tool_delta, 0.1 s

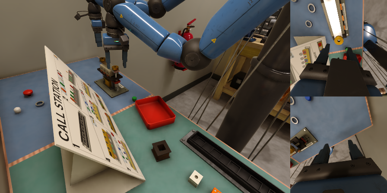R -253 283 881, 0 100 0, -36 0 93, 60. L -108 282 598, -4 100 2, 96 3 29, 57. Base. Camera 440, 3 60 80, 100 -5 0

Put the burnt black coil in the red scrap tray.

R500498499500500500500 L464508499505505483511 B499500500
